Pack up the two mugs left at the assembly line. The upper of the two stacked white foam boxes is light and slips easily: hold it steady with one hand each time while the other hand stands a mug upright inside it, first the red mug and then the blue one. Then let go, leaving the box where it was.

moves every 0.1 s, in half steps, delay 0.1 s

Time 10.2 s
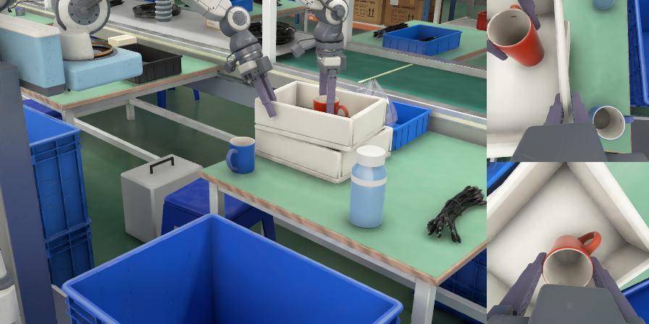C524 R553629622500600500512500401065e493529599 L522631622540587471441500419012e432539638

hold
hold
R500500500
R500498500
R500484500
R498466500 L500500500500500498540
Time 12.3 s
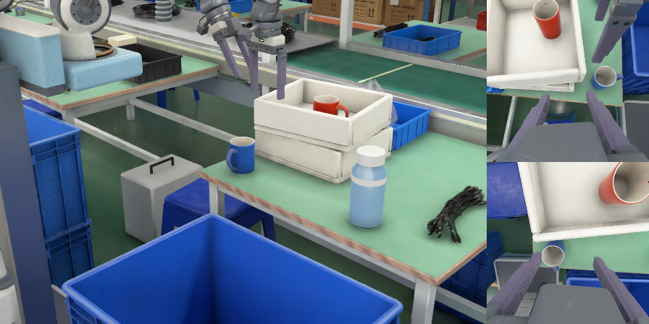C524 R511618615501600500575500434080e472494596 L502610646541586471441500419056e420510651

R423582490500462500500
R437604491500474502500
R454614494
R472606495
R486584498
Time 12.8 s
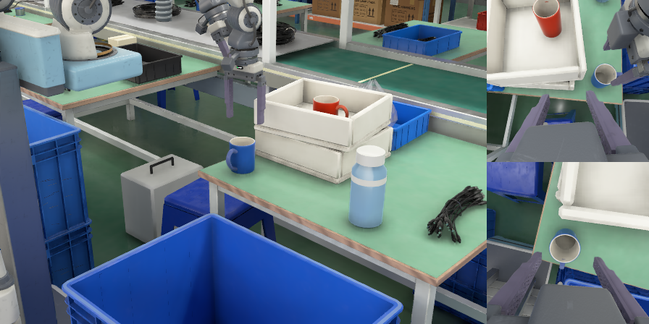C524 R500637614500600500584500445080e477503602 L502611647541587471442500419056e420510651

R494552499
hold
hold
hold
hold
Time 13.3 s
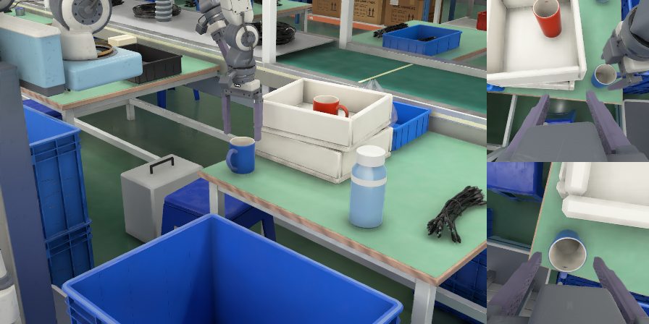C524 R500642614500600500584500445080e480508603 L502611647541587471442500419056e420510651

hold
hold
hold
hold
L500502500
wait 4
R500508500
R500520500
R498540500
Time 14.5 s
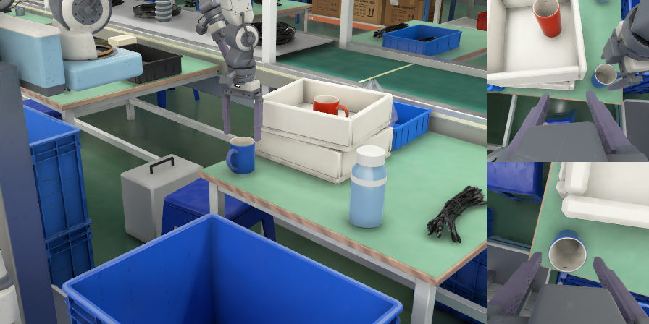C524 R500642614500600500584500445080e481509604 L502611647541587471442500419056e420511651

R500556500500498498500
R500560500
R500552502
R500534502
hold
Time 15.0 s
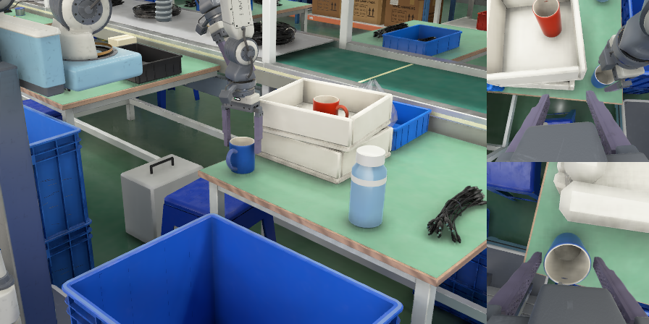C524 R500653614501600500584500446080e485517606 L502611647541587471442500419056e420510651

R500508500
R500502500500500500460
R500500500500500500460
R500500500500500500460
R500500500500500500490
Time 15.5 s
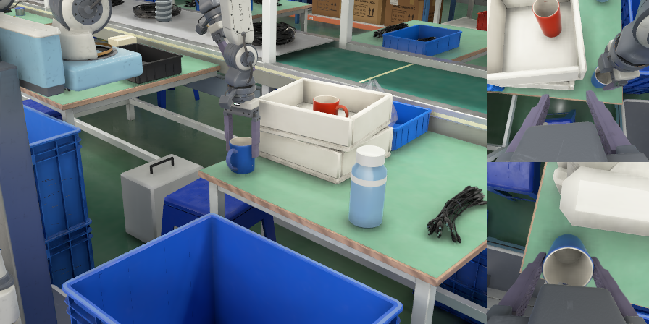C524 R500654614501600500584500446064e485518606 L502611647541587471442500419056e420510651

R500496500500500500490
R500482500500500500490
R500458500
R500424500
R500394500
R500370500
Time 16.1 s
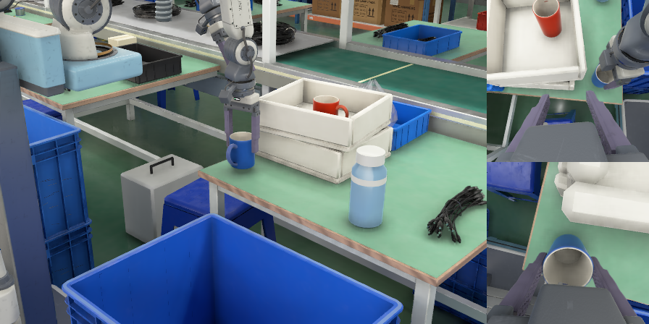C524 R500645614501600500584499446064e481510604 L502611647541587471442500419056e420511651

R498358498
R498354498
R502354500500498502500
R513360508500492502500
R531372520500488502500
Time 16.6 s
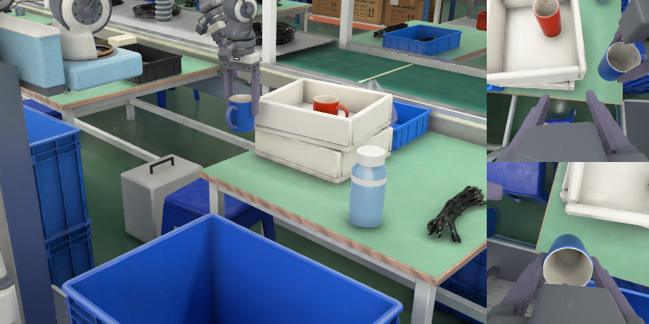C524 R501617614501600500585500447064e467490596 L502611647541587471441500419056e420511651

R558400537500484500500
R584430554500482500500
R604460565500480500500
R617482572500480500500 L500500498
R622494577500480500500 L509500485
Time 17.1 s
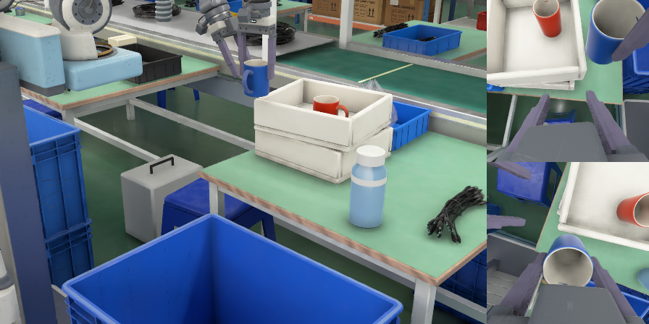C524 R514604622500600500590500456064e468491597 L502611647541587471442500419056e420510651

R624502577500480498500 L520500467
R622510577500480498500 L539502438
R617518572500484498500 L556506414
R593526557 L568516400
R568530541502494498500 L571528399
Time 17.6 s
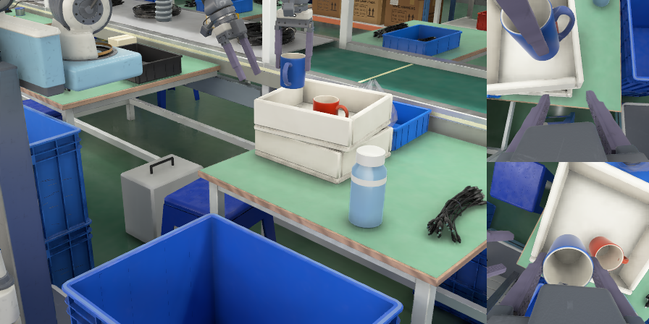C524 R538606638499600500595500468064e481511606 L510612635540587471441500419056e424515645

R539522523 L559534417
L545534439
R507504505 L526526466
hold
hold
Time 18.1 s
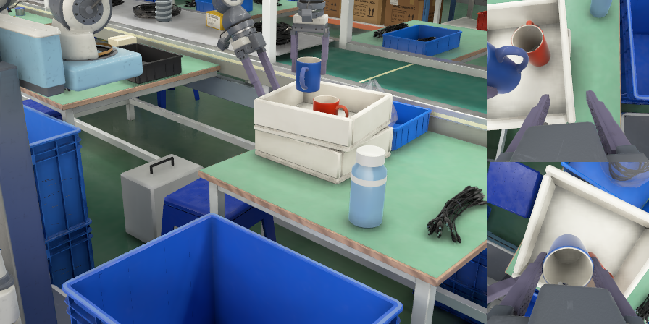C524 R543609641500600501595500470064e484517607 L518618624540587471442500419056e429526639

hold
hold
L502506498
L505512497
L507526495
L509538494
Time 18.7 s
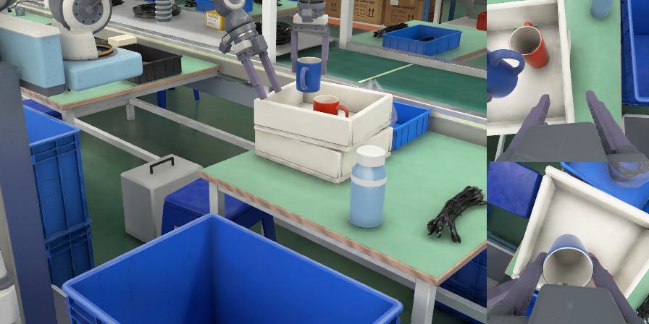C524 R543609641500600501595500469064e484517607 L519619623541587471442500419056e430527638

L512550492
L512556490498500500500
L512552490
L510544492
L507528495
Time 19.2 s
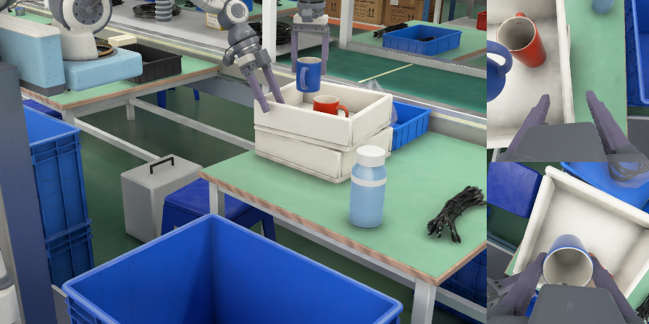C524 R543609641500600501595500469064e484517607 L521628622540586470441499419056e432537638

hold
hold
L500500500500500500460
L498500500500500500460
L498500500500500500464
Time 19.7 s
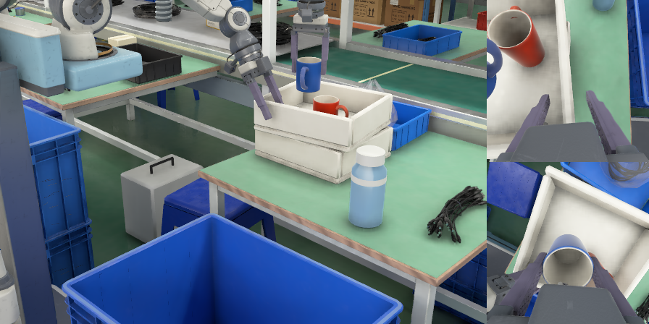C524 R543609641500600501595500469064e484517607 L522631621541586470441499419017e432539638

hold
R500502500 L500500500
R500514500
R500530500 L500500500500500500496
R500554500
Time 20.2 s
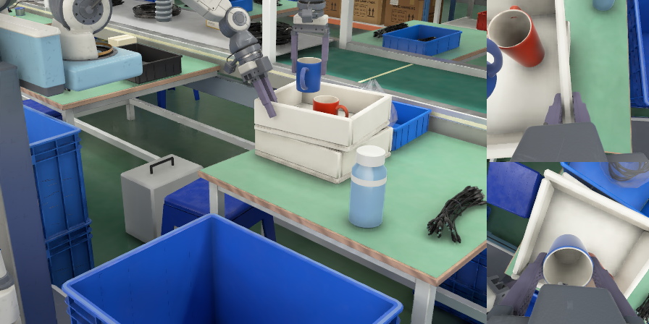C524 R543610641500600501595500469064e484518608 L522631621541586470442500419014e432539638

R500574500
R500584500
R500582500
R500564500
R500546500
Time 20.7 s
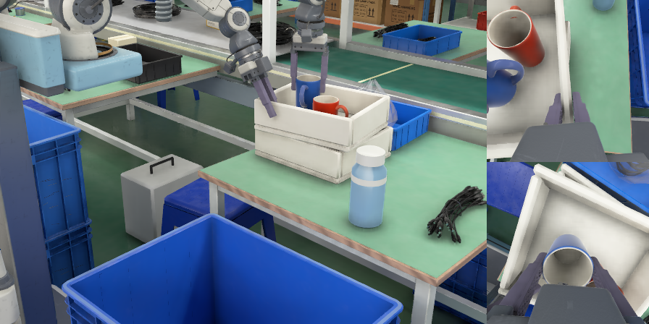C524 R543625641500600501595500469064e487526609 L522631621541586470442500419013e432539638

R502528500
R500520500
hold
hold
hold
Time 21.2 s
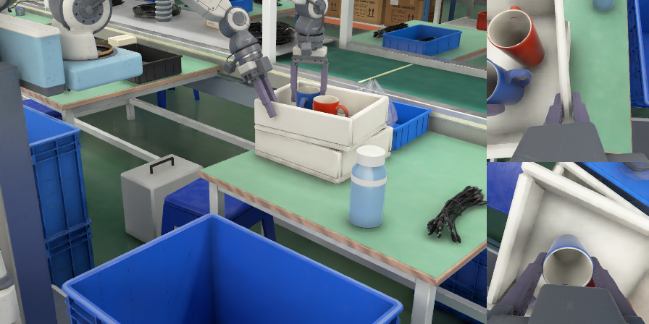C524 R544629641500600501595500469064e488529610 L522631621541586470442500419013e432539638

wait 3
L500496500
hold
hold
R500502500500500500515
hold
hold
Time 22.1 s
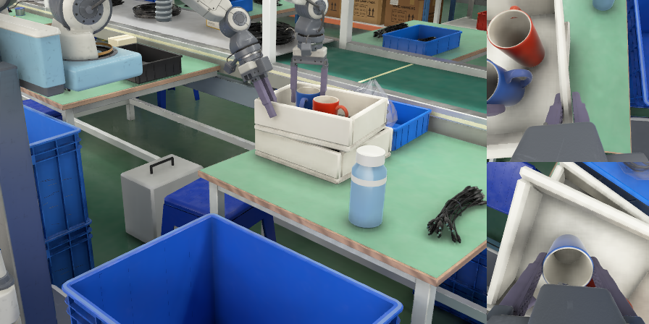C524 R543629641500600500595500469079e488529610 L522631621540586470442499419012e432539638

hold
R500496500
R500484500
R500466500
R500438500
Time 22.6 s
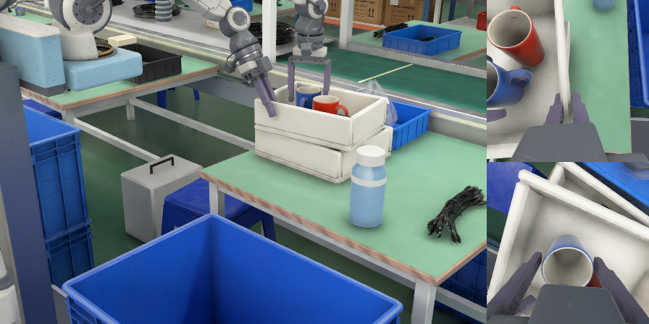C524 R544628641500600501595500469079e488528609 L522631621540586470442499419012e432539638

R500414498
R506396489
R512390476 L500500500500500500540
R524400456 L500500500500500500540
R533418441 L500496500500500500540
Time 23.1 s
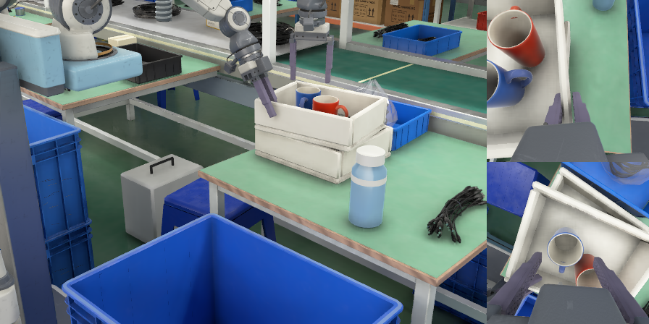C524 R546608637500600501595500469079e485518606 L522630621541586470442499419052e432539638

R533444439 L498484502500500500511
R528464448 L493466505
R516480466 L486438512
R509490483 L476412518
L467396525
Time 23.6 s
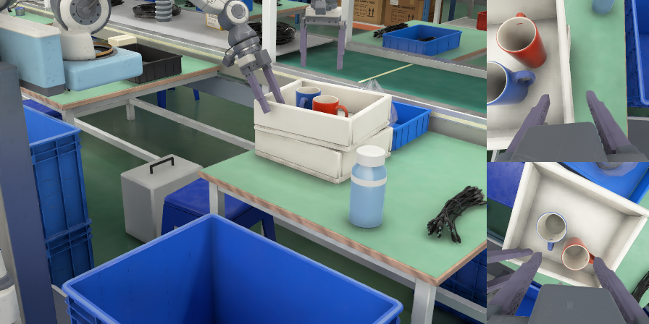C524 R550602629500600501595500469079e486515601 L520621623541586470442500419056e431531638

L461394528
L463410528
L470432521
L479458513
hold
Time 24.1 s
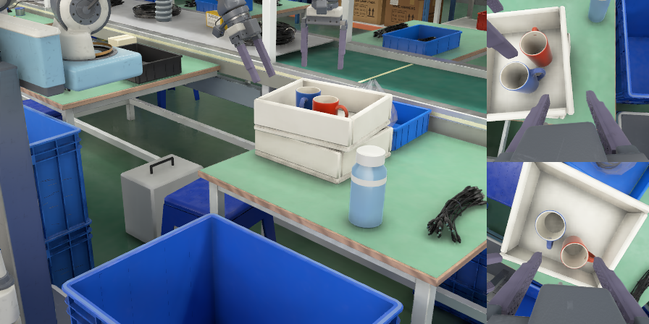C524 R550602629500600501595500469079e486515601 L514607627541586470442500419056e424515641

L495492503
hold
hold
hold
hold
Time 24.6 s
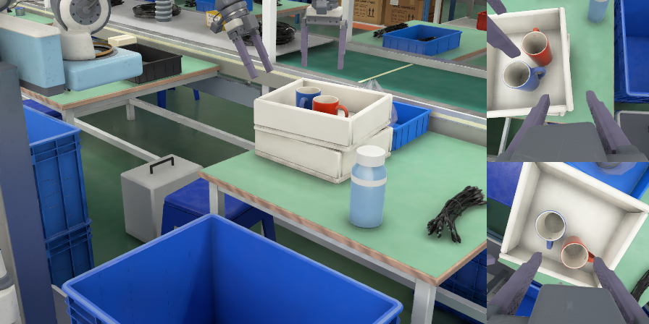C524 R550602629500600501595500469079e486515601 L513606628541586470442499419056e424514641

hold
hold
hold
hold
hold
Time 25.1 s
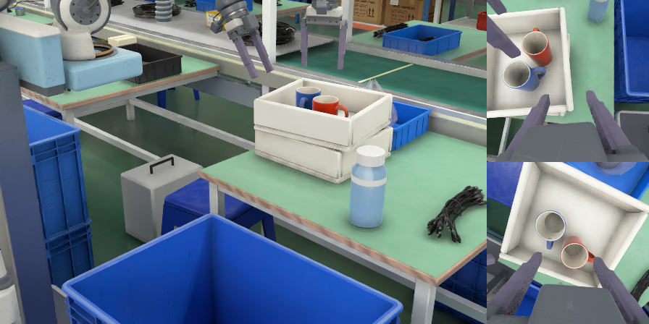C524 R550602629500600501595500469079e486515601 L513606628541586470442499419056e424514641

done
